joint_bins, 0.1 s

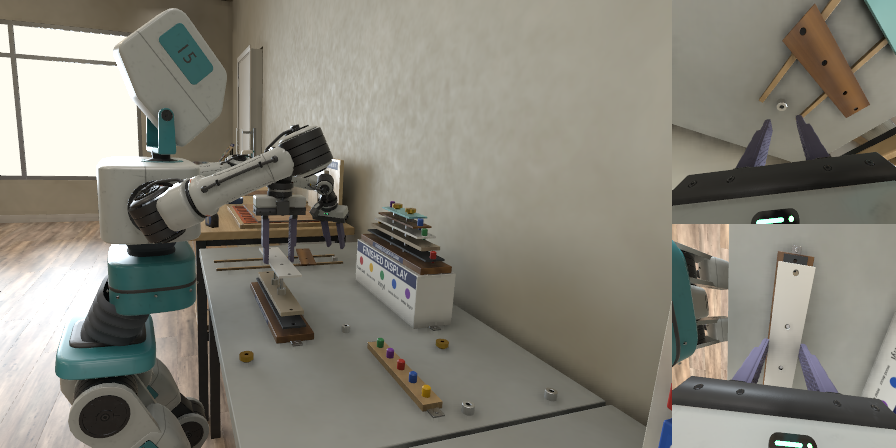R joints 118 26 -100 115 -66 82 0, 348 -63 148, 0 0 -100, 100 -9 0, 55. L joints 99 26 -113 51 -94 70 67, 699 341 65, 32 26 -91, -64 77 0, 45. Torso joints 303. Base. Camera -3 -1174 477, 41 89 -20, 91 -41 4

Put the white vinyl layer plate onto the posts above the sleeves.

128 128 128 128 128 128 128 90 128 128 128 128 128 128 128 90 128 128 128 128
